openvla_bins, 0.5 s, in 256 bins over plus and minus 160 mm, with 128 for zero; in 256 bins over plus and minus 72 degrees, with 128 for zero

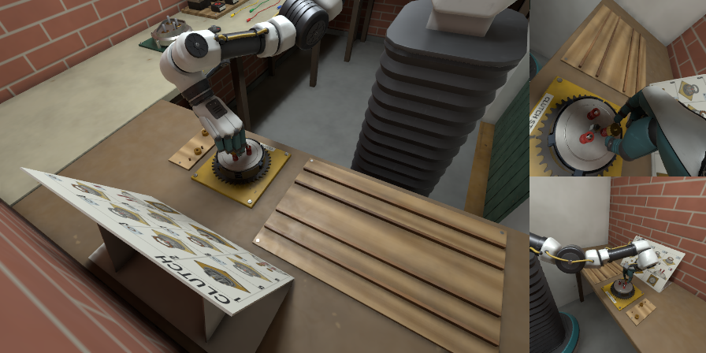R -79 -70 681, 6 65 76, 75 48 -46, 13, tips 15 27 125, 15 66 125, 7 44 74, -10 41 66, -21 39 59. Base. Camera 558, -6 -64 -76

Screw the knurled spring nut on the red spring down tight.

128 128 128 128 128 128 13 128 133 128 129 124 128 128 128 128 128 128 128 128 128 128 128 128 128
